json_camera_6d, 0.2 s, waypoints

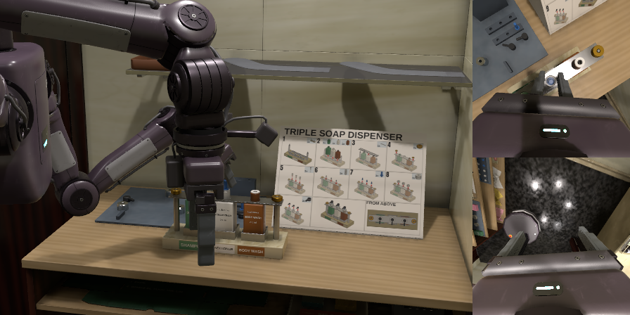R -48 108 902, -1 96 28, 16 28 -95, 110. L -24 60 1736, 36 75 56, 67 21 -71, 25. Base. Camera 721, 1 -96 -28
{"right": {"position": [-0.048, 0.108, 0.902], "rotation": [0.987, -0.035, 0.154, 0.158, 0.276, -0.948], "gripper": 0.110}, "left": {"position": [-0.024, 0.060, 1.736], "rotation": [0.647, -0.633, 0.426, 0.672, 0.208, -0.710], "gripper": 0.025}, "base": [0.000, 0.000, 0.000]}

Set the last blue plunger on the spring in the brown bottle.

{"right": {"position": [-0.048, 0.108, 0.902], "rotation": [0.987, -0.035, 0.154, 0.158, 0.276, -0.948], "gripper": 0.110}, "left": {"position": [-0.024, 0.048, 1.733], "rotation": [0.646, -0.633, 0.427, 0.673, 0.207, -0.710], "gripper": 0.025}, "base": [0.000, 0.000, 0.000]}
